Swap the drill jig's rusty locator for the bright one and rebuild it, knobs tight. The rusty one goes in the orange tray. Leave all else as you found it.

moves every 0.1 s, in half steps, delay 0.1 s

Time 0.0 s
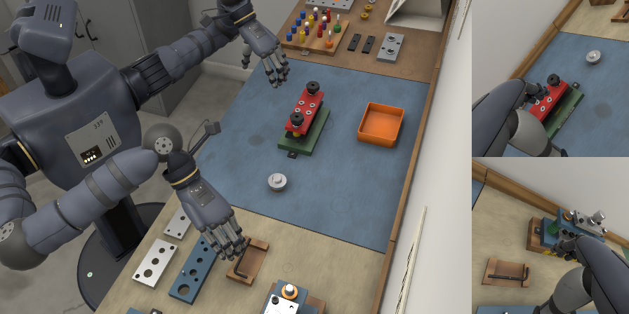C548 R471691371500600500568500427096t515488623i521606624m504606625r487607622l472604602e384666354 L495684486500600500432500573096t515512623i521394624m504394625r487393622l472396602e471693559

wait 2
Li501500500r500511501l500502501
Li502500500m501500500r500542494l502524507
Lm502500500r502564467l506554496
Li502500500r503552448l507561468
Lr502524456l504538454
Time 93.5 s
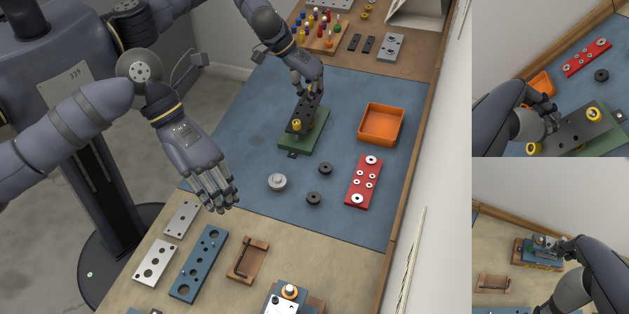C548 R471651371500600500568500427096t515488623i521606624m504606625r487607622l472604602e384627354 L524695471502600499409502541000t515458625i524447626m507448626r490460566l479461560e472648558

Lt505465481i496516492m498517489r500500497l501500497
L500506502t504473486i497511494m498512492r500500498l501500498
L500516508t501500498i500494500m500492499l501500500
L499524514t499532503i499471502m500475502r500500502l500500502
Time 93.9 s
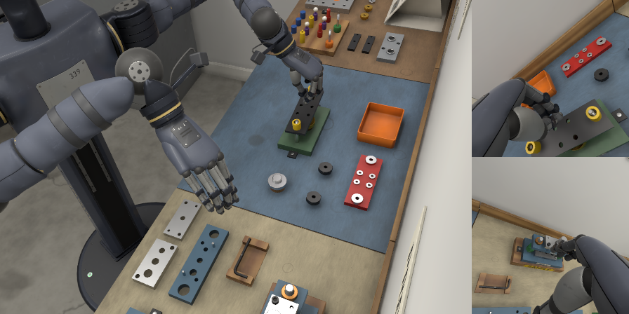C548 R470651371500600500568500427096t515488623i521606624m504606625r487607622l472604602e384627354 L524696472502600499409502541000t517451622i526448625m508450624r490460564l479461557e472648558

L497526516t499540502i501467501m499468502
L497520512t499539502i500473501m498475502r500500502
L500510504i499486499m499482500
Li498495499m499491499
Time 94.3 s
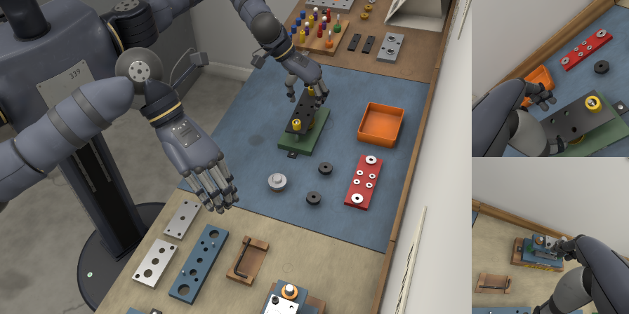C548 R470651371500600500568500427096t515488623i521606624m504606625r487607622l472604602e384627354 L524701475502600499409502541058t516490624i526415626m506418626r490460566l479461559e470648560

Lt499502500m500496499
hold
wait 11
L500504500
L500514500
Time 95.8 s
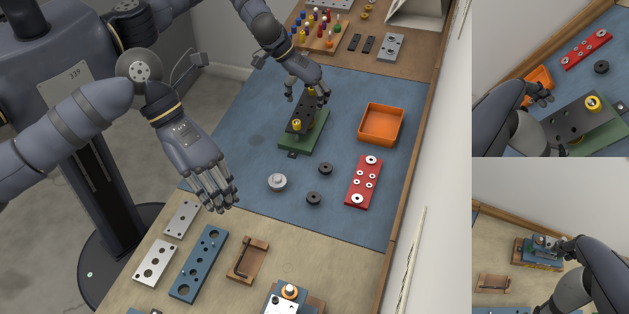C548 R470651371500600500568500427096t515488623i521606624m504606625r487607622l472604602e384627354 L524701475502600499409502541067t515494624i524412625m506412625r490460566l479461559e470648560

L498522500
L498524500
L500522500
L500522500
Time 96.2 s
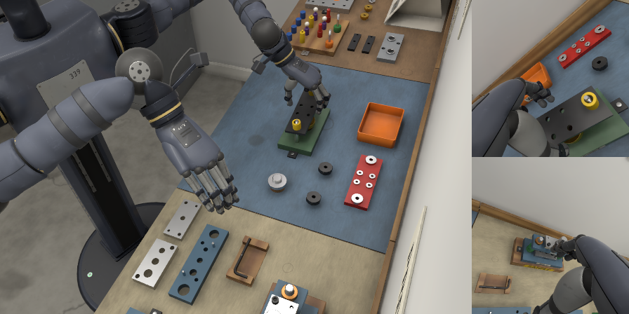C548 R470651371500600500568500427096t515488623i521606624m504606625r487607622l472604602e384627354 L523705475502600499409502541067t515494624i524412625m506412625r490460566l479461559e470648560

L500518500
L500508500
hold
hold
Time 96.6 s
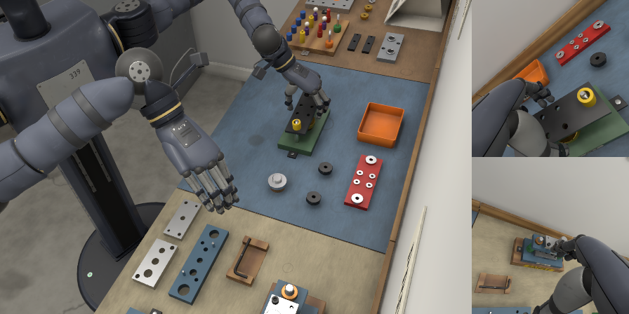C548 R470651371500600500568500427096t515488623i521606624m504606625r487607622l472604602e384627354 L524709475502600499409502541067t515494624i524412625m506412625r490460566l479461559e471648560

Lt500495500i500505500m500505500
hold
Lt500495500i500505500m500505500
Lt500495500i500505500m501505500
Lt500496500i500505500m501505500
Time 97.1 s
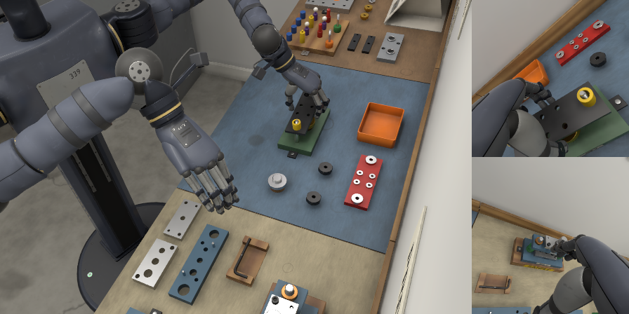C548 R470651371500600500568500427096t515488623i521606624m504606625r487607622l472604602e384627354 L524709475502600499409502541057t515490624i524417625m506418625r490460566l479461559e471648560

Lt500496500i500505500m500505500
Lt500496500i500505500m500505500
Lt500496500i500505500m500505500
Lt500496500i500505500m500505500
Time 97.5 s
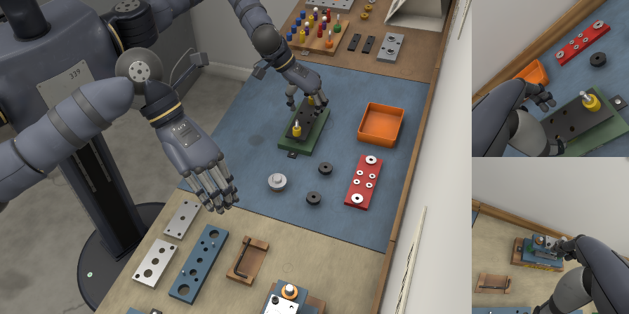C548 R470651371500600500568500427096t515488623i521606624m504606625r487607622l472604602e384627354 L524709475502600499409502541046t515485624i524424625m506424625r490460566l479461559e471648560

Lt500496500i500505500m500505500
Lt500496500i500505500m500505500
Lt500496500i500505500m500505500
Lt500496500i500505500m500505500
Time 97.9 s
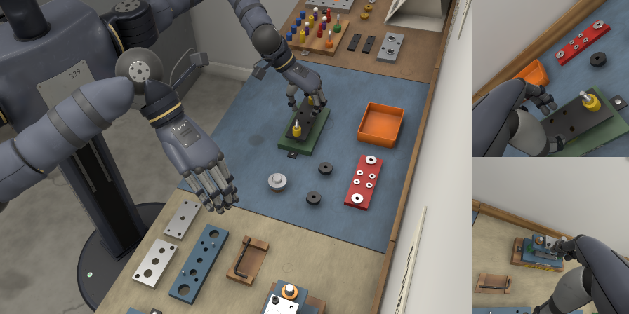C548 R470651371500600500568500427096t515488623i521606624m504606625r487607622l472604602e384627354 L524709475502600499409502541035t515480624i524430625m506430625r490460566l479461559e471648560

Lt500495500i500505500m500505500
Lt500495500i500505500m500505500
Lt500495500i500505500m500505500
Lt500495500i500505500m500505500
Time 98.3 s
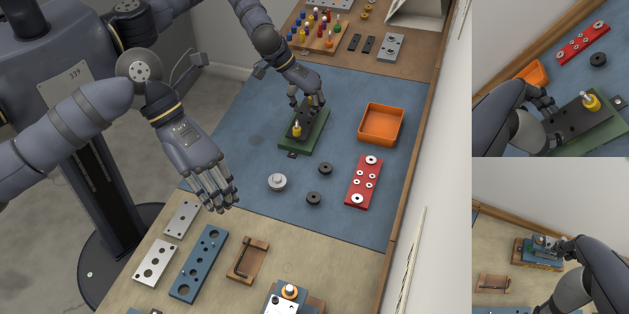C548 R470651371500600500568500427096t515488623i521606624m504606625r487607622l472604602e384627354 L524709475502600499409502541025t515475624i524435625m506436625r490460566l479461559e471648560

Lt500495500i500505500m500505500
Lt500495500i500505500m500505500
Lt500495500i500506500m500505500
Lt500495500i500506500m500505500
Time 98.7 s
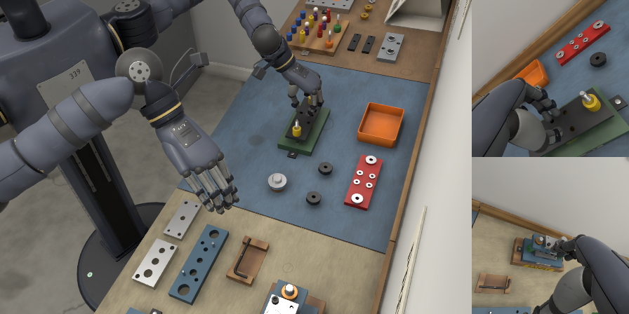C548 R470651371500600500568500427096t515488623i521606624m504606625r487607622l472604602e384627354 L524709475502600499409502541013t515469625i524441626m506442625r490460566l479461559e471648560

Lt500495500i500506500m500505500
Lt500495500i500505500m500505500
Lt499495500
Lt499495500
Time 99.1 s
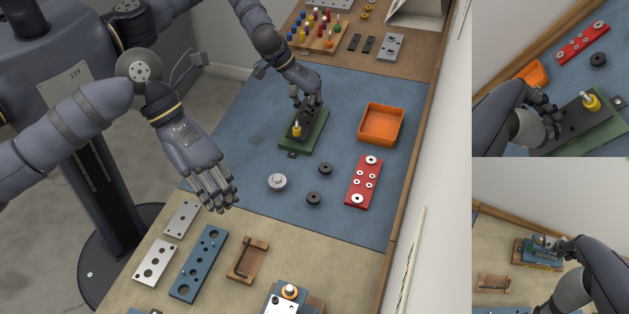C548 R470651371500600500568500427096t515488623i521606624m504606625r487607622l472604602e384627354 L524709475502600499409502541001t516464625i524448626m506448626r490460566l479461559e471648560

Lt500495500
Lt501490496i498505497m499505497r500500499l500500499
Lt502483493i497508496m499508495r500500497l500499498
Lt503478490i497510495m499511494l501500497
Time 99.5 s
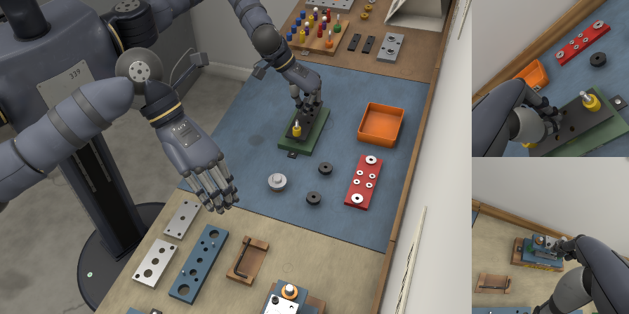C548 R470651371500600500568500427096t515488623i521606624m504606625r487607622l472604602e384627354 L524709475502600499409502541000t515459625i524450626m506450625r490460566l479461559e471648560

Lt503481492m499509495r500500497l501499497
Lt501490496i499505498m499505498r500500497
Lt500499499i500501500m499500500r500500497l500500498
Lt500500499i499500500r500500497l500500498
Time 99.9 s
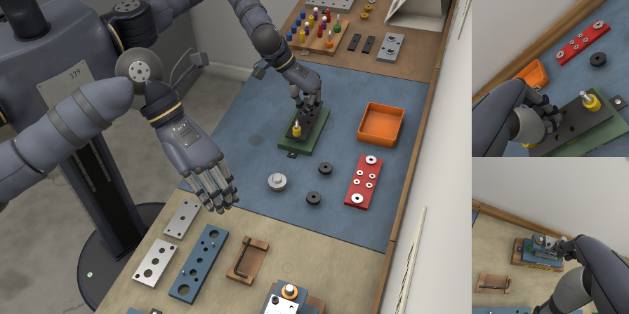C548 R470651371500600500568500427096t515488623i521606624m504606625r487607622l472604602e384627354 L524709475502600499409502541000t515456623i524451625m506451624r490460562l479460556e471648560

Li499501500r500499498l500500498
Ll500499499
L500498500t500501500i501498500m500497500r500499500
L500494500t500515502i502484503m500483503r500500502l500500502
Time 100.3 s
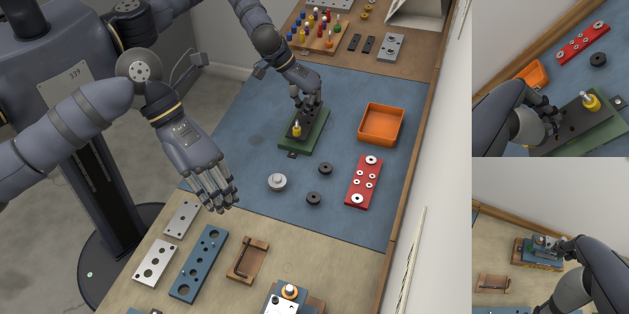C548 R470651371500600500568500427096t515488623i521606624m504606625r487607622l472604602e384627354 L524709475502600499409502541000t515459623i524450625m506450625r490459559l479459554e471648560

L500490500t500529502i502473502m500468502r500502503
L500490500t500532500i501467500m500467500r500501506l500501505
L500490500t500522499i499478498
L498490500i498488498l500501503
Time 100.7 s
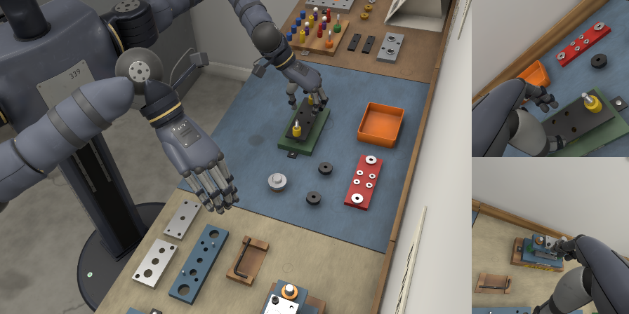C548 R470651371500600500568500427096t515488623i521606624m504606625r487607622l472604602e384627354 L524707475502600499409502541058t515490625i525417627m506416626r491460565l479461558e470648560

hold
L500498500
hold
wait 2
L500514500
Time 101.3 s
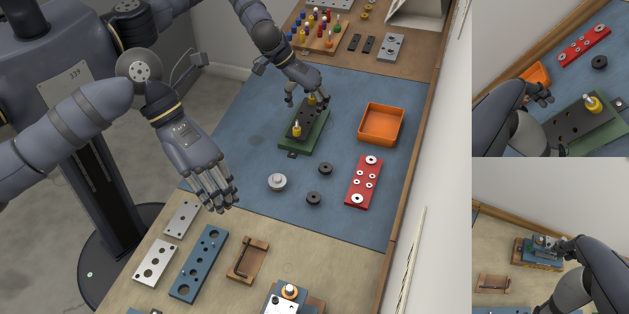C548 R470651371500600500568500427096t515488623i521606624m504606625r487607622l472604602e384627354 L524706475502600499409502541065t515494624i524413626m506413625r490460566l478461559e470648560

L500530500
L498538500
L498538500
L500530500
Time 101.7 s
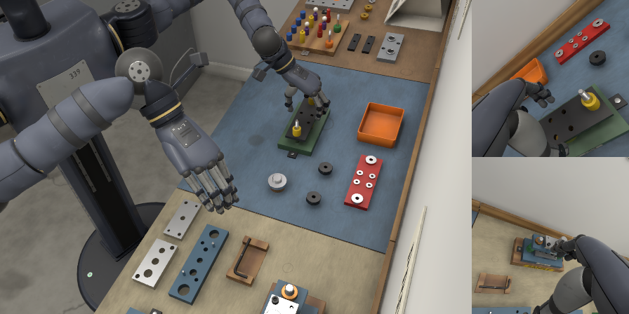C548 R470651371500600500568500427096t515488623i521606624m504606625r487607622l472604602e384627354 L524711475502600499409502541065t515494624i524413626m506413625r490460566l478461559e471648559

L500520500t500494501i500503500m500504500
L500510500i500504500m500505500
L500504500t500494500m500505500
Li500504500m500505500
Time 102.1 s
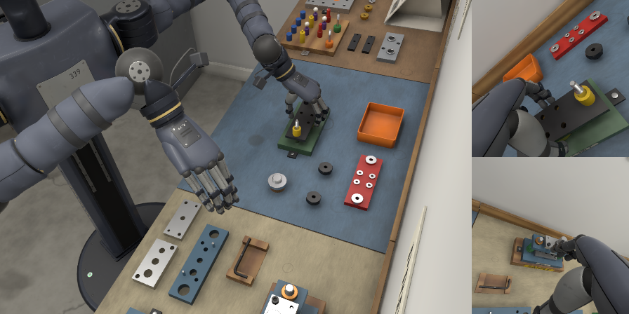C548 R470651371500600500568500427096t515488623i521606624m504606625r487607622l472604602e384627354 L524716475502600499409502541059t515490625i524416626m506416625r490460566l478461559e472647558

Lt500497500i500504500m500505500
Lt500502500i500504500m500501500
Lt500493499m500504499
Lt501475495i499510498m500512497r500499498l501499498
Lt503460489i498518497m500519495r500500497
Lt504457486i498521495m499521493l501500497
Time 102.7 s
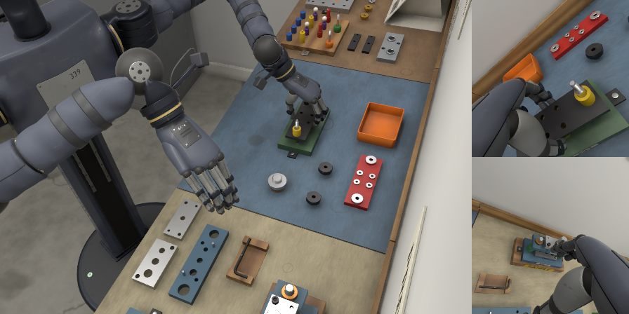C548 R471651371500600500568500427096t515488623i521606624m504606625r487607622l472604602e384627354 L524717475502600499409502541051t515486624i524420626m506420625r490460565l479461559e472647558

Lt504456485i498523495m499524492r500500497l500500498
Lr500500497l500500498
Lm500524493l500500498
Lr499500497l500499498
